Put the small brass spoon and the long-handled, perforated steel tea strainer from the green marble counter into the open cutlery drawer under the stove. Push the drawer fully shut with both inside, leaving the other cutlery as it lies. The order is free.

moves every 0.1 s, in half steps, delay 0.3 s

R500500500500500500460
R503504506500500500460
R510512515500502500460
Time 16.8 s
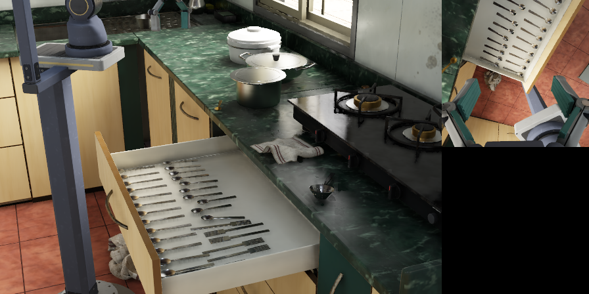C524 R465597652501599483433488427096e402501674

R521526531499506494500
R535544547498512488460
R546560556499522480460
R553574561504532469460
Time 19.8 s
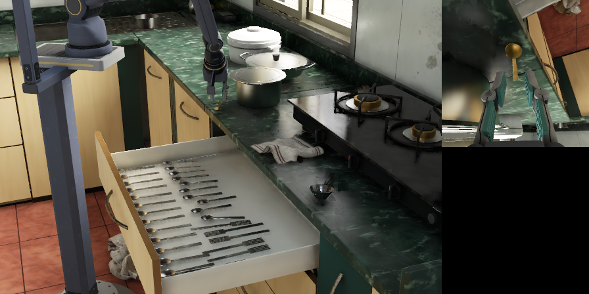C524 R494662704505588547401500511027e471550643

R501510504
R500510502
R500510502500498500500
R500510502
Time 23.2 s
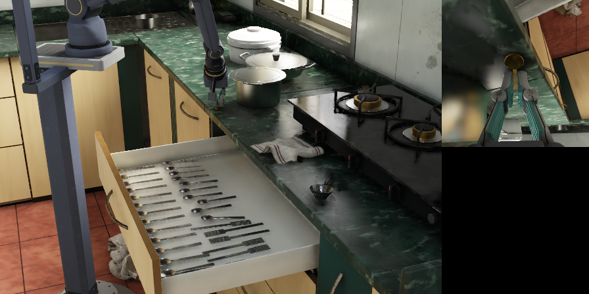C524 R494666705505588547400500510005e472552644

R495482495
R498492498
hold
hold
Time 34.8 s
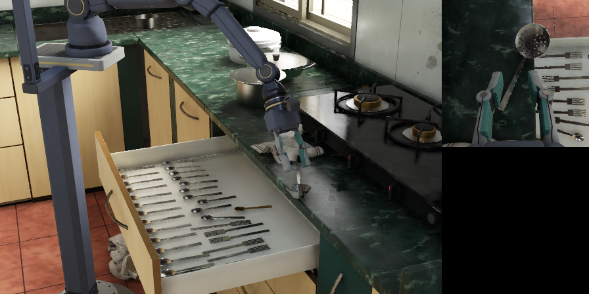C524 R540660574523581446405508471036e478575645

R504518497501522492500
R503520495501518494500
R503518493
R501514496500504498500
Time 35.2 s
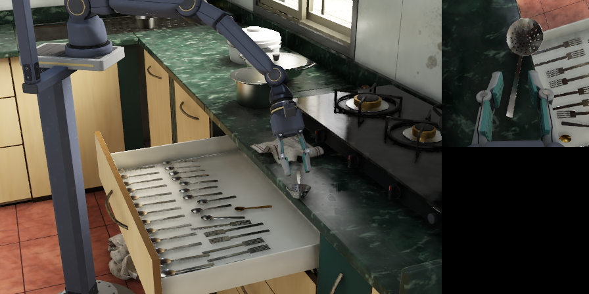C524 R541664573517580443401514491036e479583646

hold
hold
R500500500
R500500500500500500478
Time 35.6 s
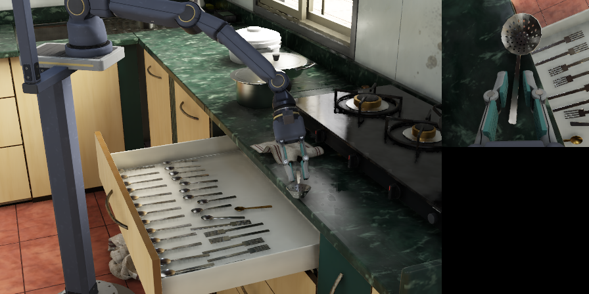C524 R541667572515580442401516496022e478588645

hold
hold
hold
hold
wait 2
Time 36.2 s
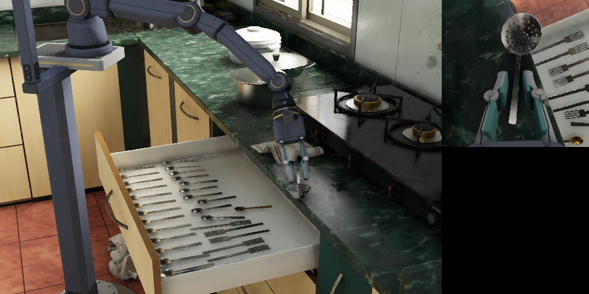C524 R541666572515580442401516496016e478588645

hold
hold
hold
hold
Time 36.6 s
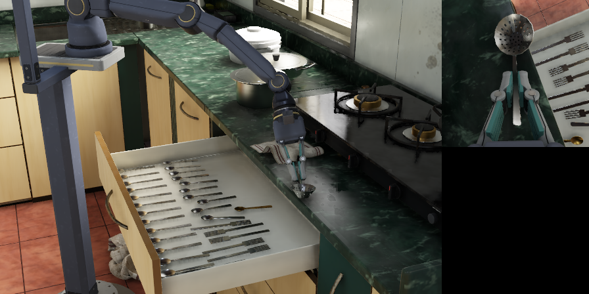C524 R541666572515580442401516496007e479588645

R498492500
R494484503
R493470505
R491462505
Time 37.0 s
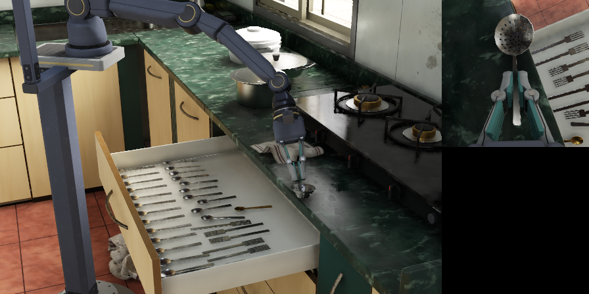C524 R541666572515580442401516496007e479587645

R493466505
R494476503
hold
hold
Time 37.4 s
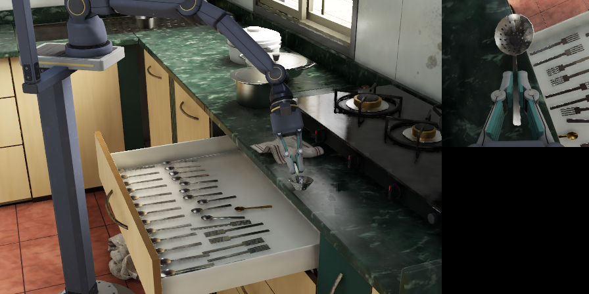C524 R540660573516580442401516496007e480578648

hold
hold
R488496498
R471496496500498500500
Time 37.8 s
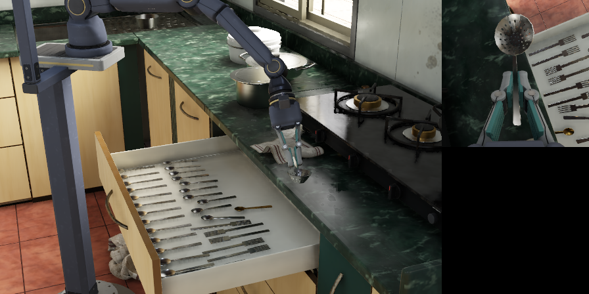C524 R539658573515580442401516496007e480576648

R448502505500492500500
R428512521500488500500
R417530542502482498500
R416548563502476498500
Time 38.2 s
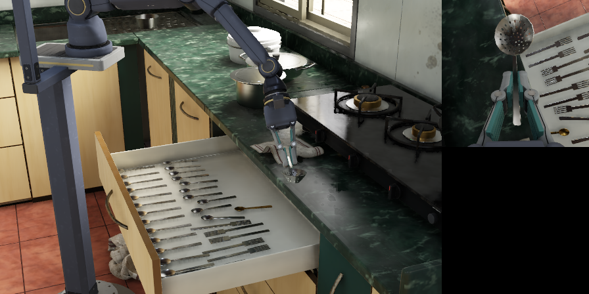C524 R533657573517580442402516493007e480570650

R424558578502474498500
R433562584502476498500e509506533
R442564591502476498500
R449564596502476498500
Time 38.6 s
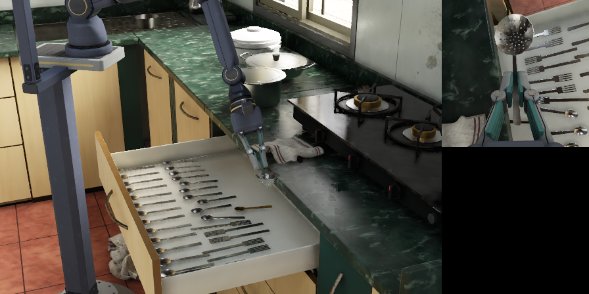C524 R516666586529579447405519477007e480562657

R460562601502478500500
R469558604502480500500
R477556606504480497500e509546561
R484554609504482497500e503548564
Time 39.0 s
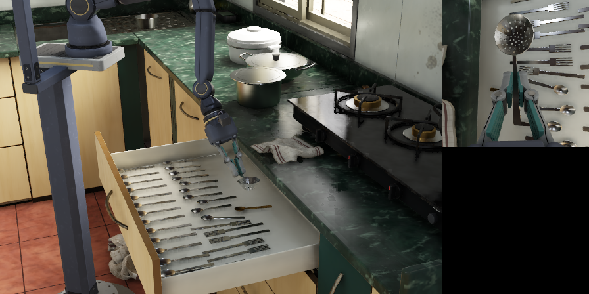C524 R504680607539579453411520460007e483568668

R492552612502482500500e499548575
R498552611502482500500e493546578
R504548598502484498500e490544568
R508544582502488498500
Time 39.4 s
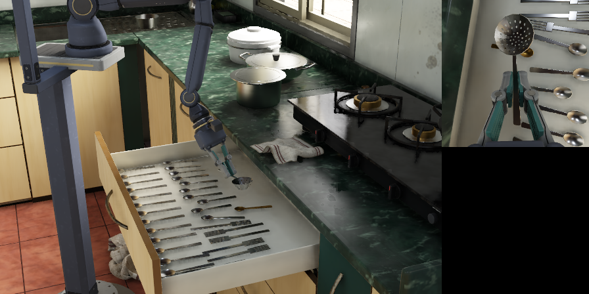C524 R501692631546580461417522448007e484579683

R508538557502492500500
R507530533502494500500
R504522516
R503516504500500500518
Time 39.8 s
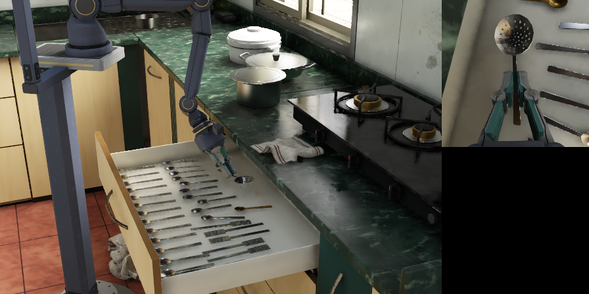C524 R502702649550579466423524441007e481588696

hold
hold
hold
R500500500
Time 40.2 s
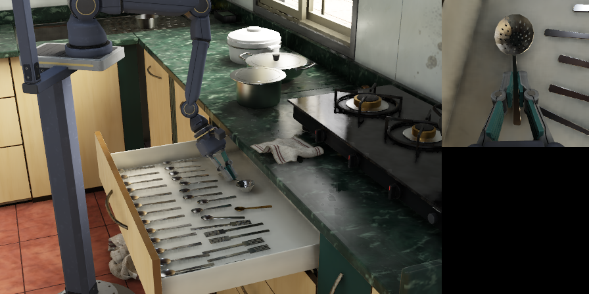C524 R502706651551580467423524440007e481591697

hold
hold
hold
hold
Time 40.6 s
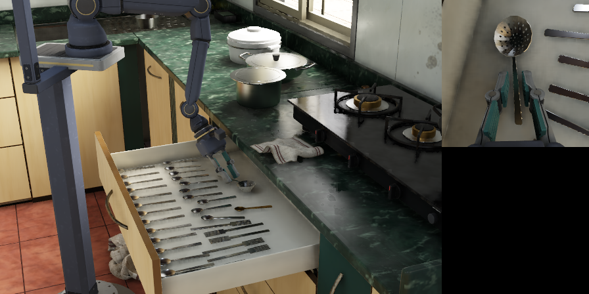C524 R502706651551579467423524440025e481591697

hold
hold
hold
hold
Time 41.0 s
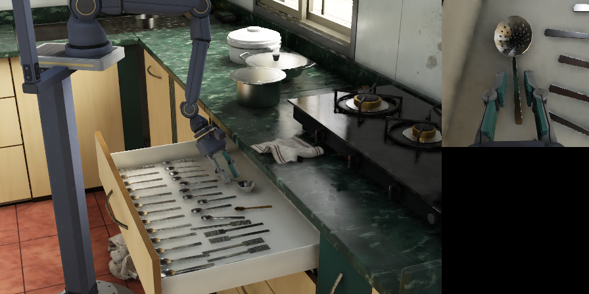C524 R502706651551579467423524440025e481591697

hold
hold
hold
hold
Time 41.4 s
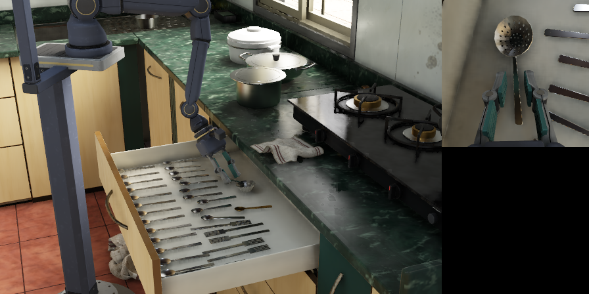C524 R502706651551579467423524440025e481591697

hold
hold
hold
hold
